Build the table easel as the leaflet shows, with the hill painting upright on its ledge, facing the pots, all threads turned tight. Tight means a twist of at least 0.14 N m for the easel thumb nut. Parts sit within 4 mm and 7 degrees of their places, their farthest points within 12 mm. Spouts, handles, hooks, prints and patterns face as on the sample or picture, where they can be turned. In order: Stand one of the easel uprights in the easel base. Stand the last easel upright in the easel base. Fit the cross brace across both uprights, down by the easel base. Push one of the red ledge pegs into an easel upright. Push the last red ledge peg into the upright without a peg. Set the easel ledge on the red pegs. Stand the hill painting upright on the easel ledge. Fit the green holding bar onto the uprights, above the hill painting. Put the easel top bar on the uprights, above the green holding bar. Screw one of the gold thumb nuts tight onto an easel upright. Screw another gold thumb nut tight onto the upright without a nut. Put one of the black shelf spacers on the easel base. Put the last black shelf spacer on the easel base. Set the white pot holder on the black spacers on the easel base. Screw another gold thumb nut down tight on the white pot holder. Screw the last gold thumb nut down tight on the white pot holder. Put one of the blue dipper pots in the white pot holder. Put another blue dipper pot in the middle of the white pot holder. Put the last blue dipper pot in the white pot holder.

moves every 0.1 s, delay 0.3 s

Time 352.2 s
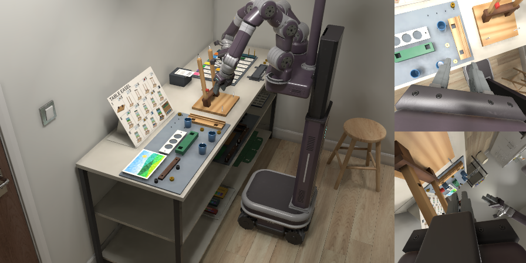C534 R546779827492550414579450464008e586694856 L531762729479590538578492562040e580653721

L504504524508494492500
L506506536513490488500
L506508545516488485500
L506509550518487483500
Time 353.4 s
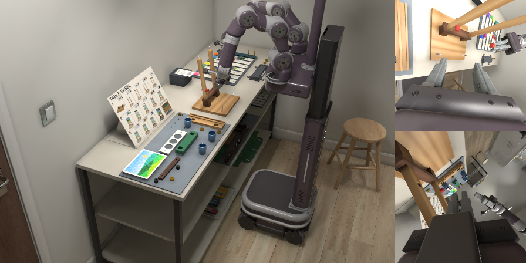C534 R546779827492550414579450464008e586694856 L535770774498563578528426561055e557669730

L503507549519486483500
L503506547518486484500
L502506543517487485500
L502504533514490488500
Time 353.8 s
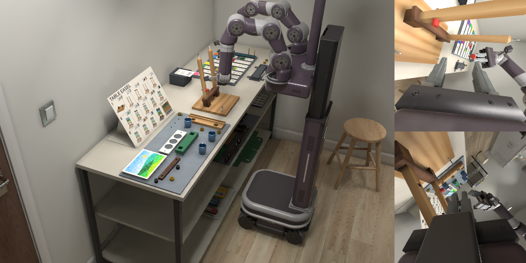C534 R546779827492550414579450464008e586694856 L536774796495541591495409541055e549684742

L502503523510493491500
L501501511505496496500
hold
hold
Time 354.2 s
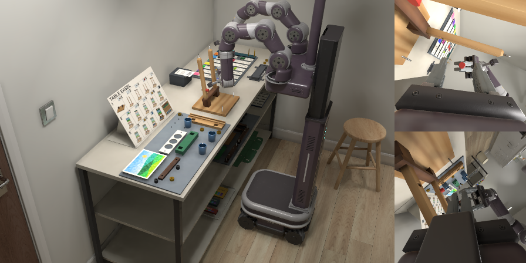C534 R546779827492550414579450464008e586694856 L537777813487522597471406518055e547696755

hold
hold
L501498507500500500479
L501497513
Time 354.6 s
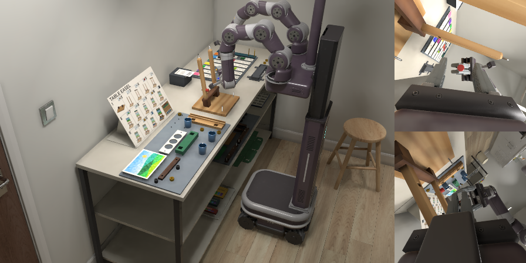C534 R546779827492550414579450464008e586694856 L537777814485520597469406514055e548696756

L502497515501499500500
L504498513
L505499511
L505499508
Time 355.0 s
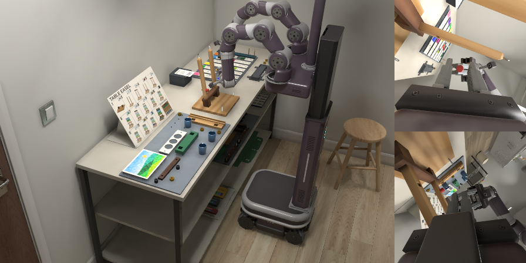C534 R546779827492550414579450464008e586694856 L537776818485520597469406514034e549696760

L504499504
L502499501
hold
L501499499500500500466
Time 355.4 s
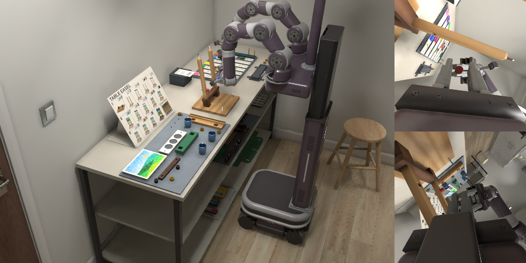C534 R546779827492550414579450464008e586694856 L539776823484519597469406513034e551696764

hold
hold
hold
hold
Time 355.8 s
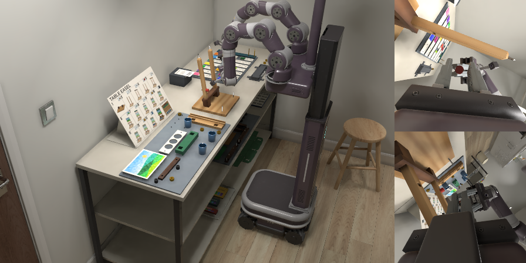C534 R546779827492550414579450464008e586694856 L539776823484519597469406514017e551696764

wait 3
L500500499
hold
hold
L501499499500500500500
hold
R501499500500500500522
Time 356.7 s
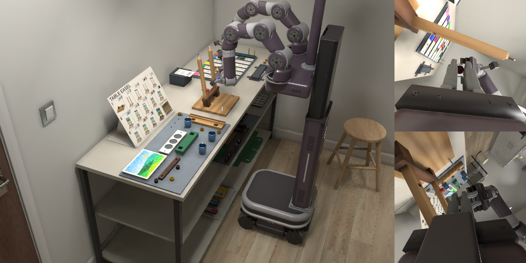C534 R546779827492550414579450464008e586694856 L539777823484519597469406513017e551696764

hold
hold
hold
R501498501
R502494509
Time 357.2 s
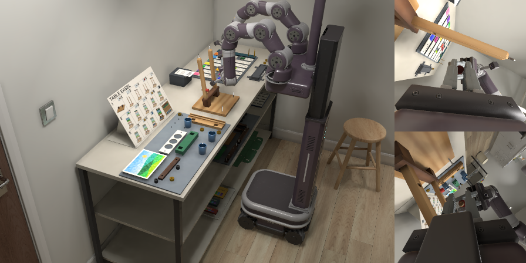C534 R546779827492550414579450464030e586694856 L539777823484519597469406514017e551696763

R502490518500500500470 L500499498
R497494525502499502500 L498499492
R490502529506498505500 L495500486500498498500
R480516530510497508500 L494503486501493494500
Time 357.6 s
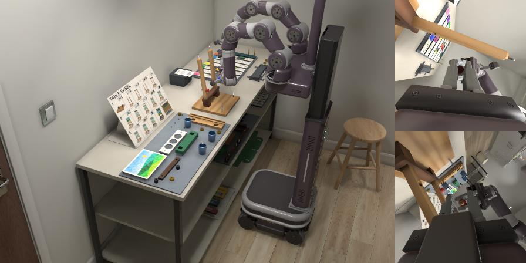C534 R547778830492550414579450464030e587694858 L539777823484519597469406513017e551696763

R472528530513497511500 L496505490503488489500
R469536527514497512500 L500507498504484485500
R469540520513497512500 L503508504505481482500
R473542504510498509500 L505510506505479481500
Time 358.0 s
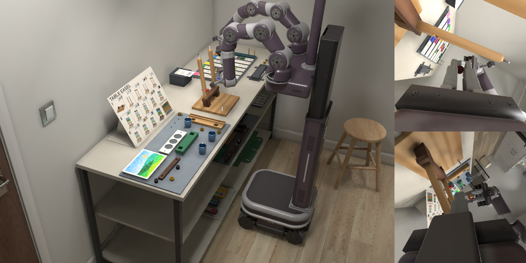C534 R540781843491557419584461463000e585701862 L537777818479519596462408510017e550698761

R479540488507499506500 L506510506504479481500
R487531482505500504500 L506510505504479481500
R493520483 L506510505504479481500
R497509489 L506510505504479481500
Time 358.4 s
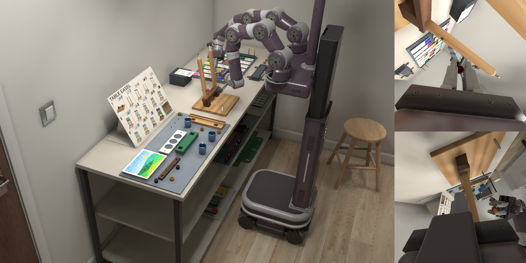C534 R528799848485567428590479462000e581716861 L537782820458521588439421490017e557701773

R500503495 L506511505504478481500
L507511505504478481500
L507511505504479481500
L507511505504479481500
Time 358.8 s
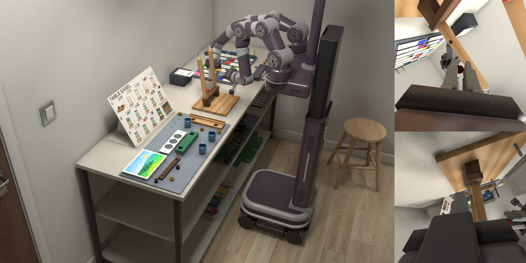C534 R525806843483569430591483461000e579720858 L539786822441531574426442465017e571700786

L508512504504479481500
L508511504504480481500
L509511504504480481500
L509511504504479481500
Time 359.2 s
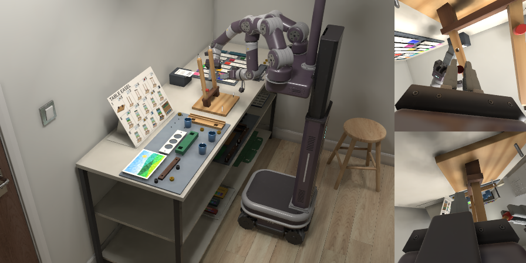C534 R525806843483569430591483461000e579720858 L542792824430545556429466438017e583696793

L509511504504480481500
L508510504504483483500
L507508503503486487500
L504504501502492493500
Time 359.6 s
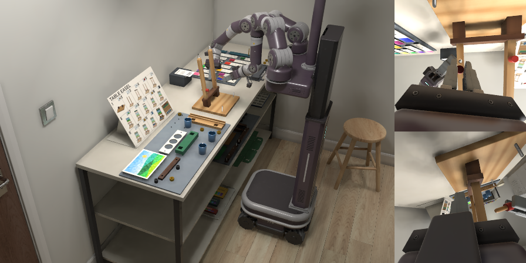C534 R525806843483569430591483461000e579720858 L546797826430561538445489417017e589692796

L502500499
hold
L500499498500500500500
L500499499
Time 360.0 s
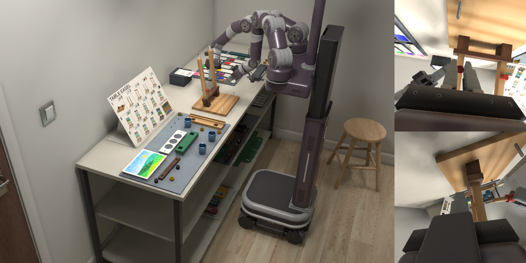C534 R525807843483569430591483461000e579720858 L548800828435571529459500409017e589691797

hold
hold
R500498498
hold
hold
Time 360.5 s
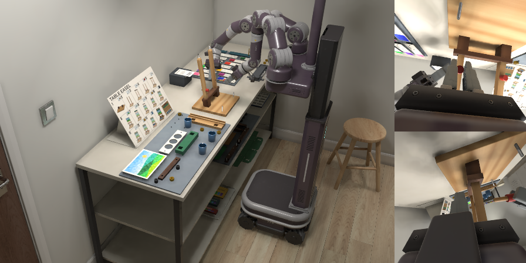C534 R525806843483569430591483461000e579720858 L548800828435571529459500409017e589691797

hold
R501501492 L493500500
R502504486500499500500 L486501501
R503505484 L486501501
R504504485 L489500501
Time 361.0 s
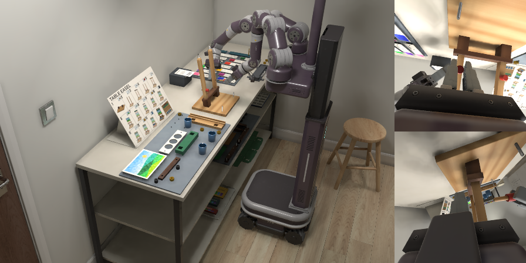C534 R525806842483569430590483461000e579719857 L548800828435571529459500409017e588691797

R505502489 L495499501
R506499493 L499499500
hold
R502499498
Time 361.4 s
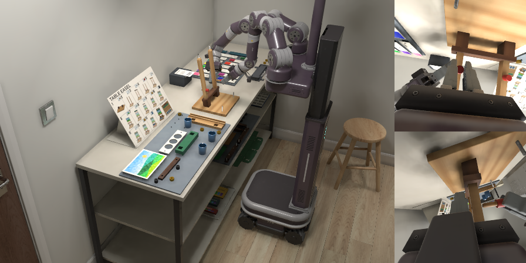C534 R526809836484569430591483462000e579718855 L542801829435571529459500409017e585692796

hold
hold
hold
L499499499
L497500500
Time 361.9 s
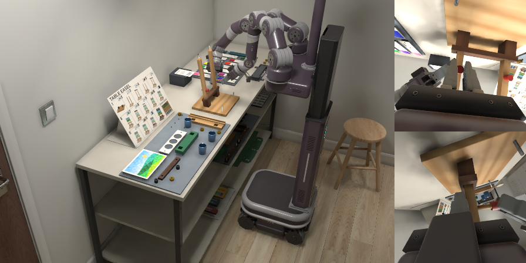C534 R527809835484569430591483462000e579718854 L542801829435571529459500409017e585692796

R502499499 L495500501
L495500502
R502499498 L494500502
L494500502
R503499498 L494500502
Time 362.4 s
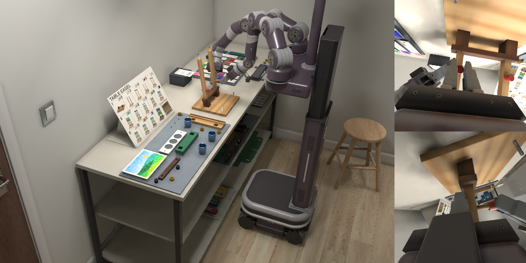C534 R527809835484569430591483462000e579717854 L541801830436571529459500409017e584692796

L493500502
R504498497 L493500502
L493500502
R504498497499499499500 L493500502
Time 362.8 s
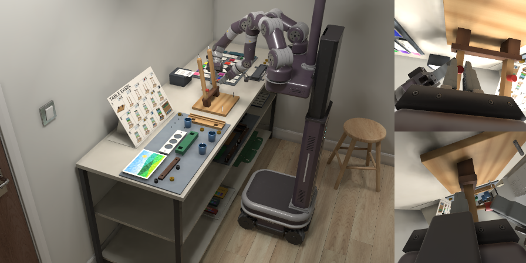C534 R527809835483569430591483461000e579717854 L539801830436571529459500409017e582693796

L493500502
L493500502
L493500502
L493500502
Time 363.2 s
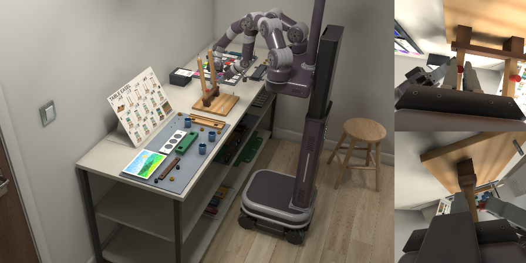C534 R528809835484569430591482461000e579717854 L536802832436571529459500409017e581694796

L492501503
L491501503
hold
R500499499500500500500 L501499499500500500500
